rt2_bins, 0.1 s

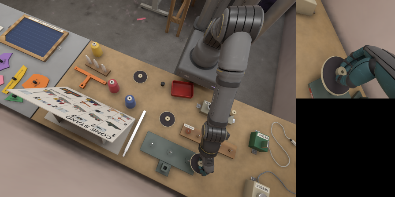R 546 149 93, 0 0 -100, 88 47 0, 18, tips 12 25 104, 17 55 105, 3 55 105. Base. Camera 620 -101 761, -35 -10 -93, -40 91 5

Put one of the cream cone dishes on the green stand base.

0 129 125 122 128 128 128 246 128 128 128 128 128 128 128 128 128 128 128 128
